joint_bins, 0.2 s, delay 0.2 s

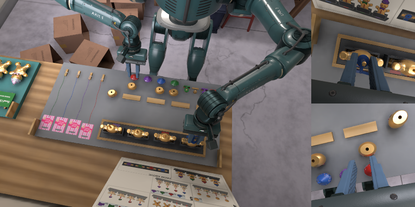R joints 114 52 -117 137 74 -72 -94, 375 -180 103, 34 0 -94, 1 -100 0, 25. L joints 100 21 -105 74 86 -70 -125, 617 106 119, 34 1 -94, 0 -100 -1, 21. Torso joints 329. Base. Camera 733 -22 746, -35 -6 -94, -17 98 1

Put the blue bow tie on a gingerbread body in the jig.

128 128 128 128 128 128 128 57 128 128 128 128 128 128 128 0 128 128 128 128
